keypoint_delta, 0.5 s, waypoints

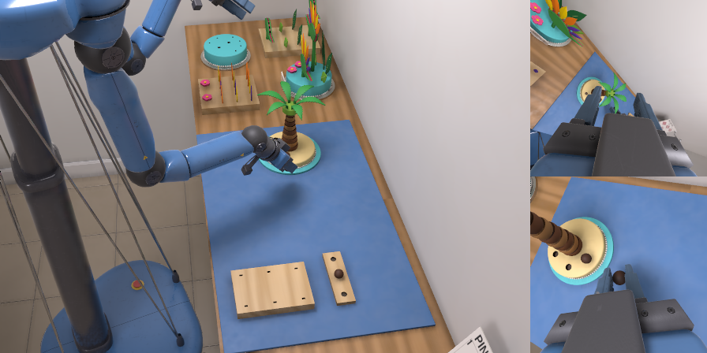R 74 1274 1424, 46 79 41, 61 6 -79, 25. L -58 925 1730, 79 60 -12, 40 -65 -65, 60. Base. Camera 2193, 0 68 73, 100 0 0

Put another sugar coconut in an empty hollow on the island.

R452521610501485517505480532 L500500500 B500500500
